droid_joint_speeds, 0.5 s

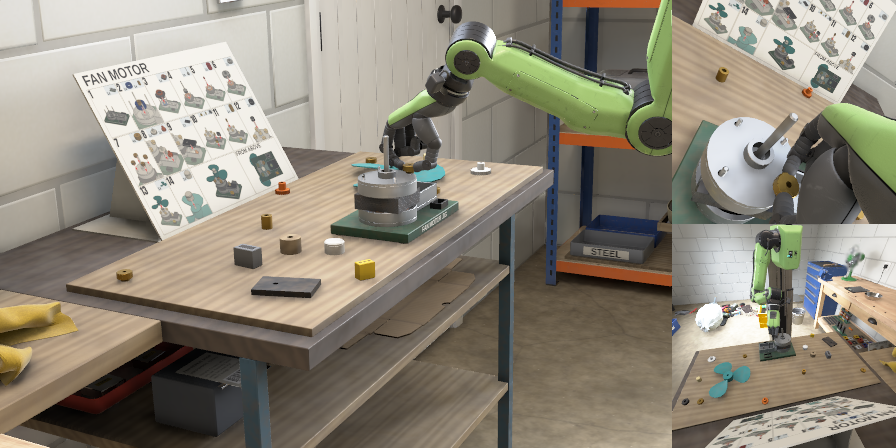R joints 5 19 112 -85 33, 493 -292 101, 0 0 -100, 87 -48 0, 7, tips 16 32 107, 19 63 109, 6 45 70, -10 42 62. Torso joints 790. Base. Camera 186 1241 491, 26 -92 -29, -96 -26 -4

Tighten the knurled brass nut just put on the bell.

[0.00, 0.00, 0.01, 0.00, 0.00, 0.87, -0.003, -0.017, 0.004, -0.001, 0.019, 0.004, 0.000, 0.000, 0.000, 0.000, 0.000, 0.000, 0.000, 0.000, 0.000, 0.000]
